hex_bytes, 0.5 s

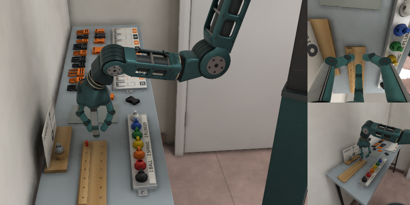R -164 673 984, 1 100 0, 91 -1 -42, 24, tips 0 -20 152, 17 10 153, -17 10 152. Base. Camera 738, 0 51 86, 100 0 0

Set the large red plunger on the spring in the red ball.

7136FA8A98058057E1D79800800800800800800800800800800800800
